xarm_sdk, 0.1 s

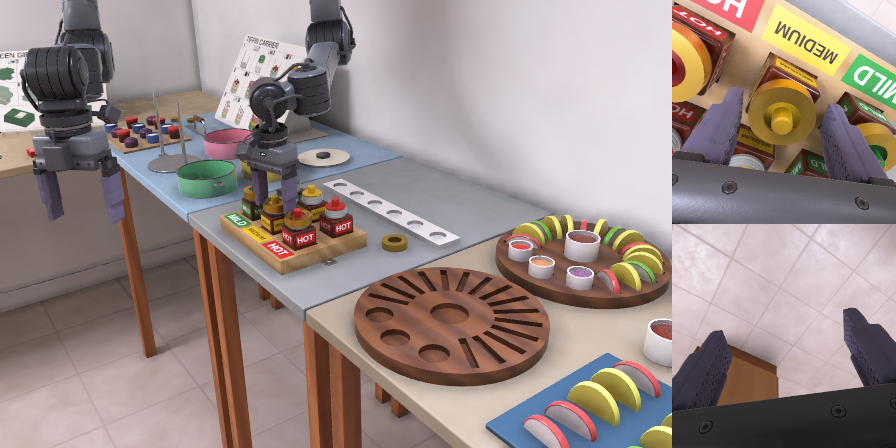R 546 -275 195, 5 0 -100, 50 87 2, 94. L 354 55 85, 0 0 -100, -83 -56 0, 66. Base. Camera 1512 -165 573, -87 26 -42, 30 95 -3
right.set_servo_cartesian([546.1, -275.3, 195.5, 178.6, 2.6, 150.2])
right.set_gripper_position(850)
left.set_servo_cartesian([354.5, 55.0, 85.3, 179.7, 0.0, -56.0])
left.set_gripper_position(594)
base.move(0.0, 0.0, 0.0)

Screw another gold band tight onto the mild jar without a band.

right.set_servo_cartesian([546.1, -275.2, 195.4, 178.6, 2.6, 150.2])
left.set_servo_cartesian([355.3, 55.3, 92.7, 179.8, 0.0, -50.0])
base.move(0.0, 0.1, 0.0)
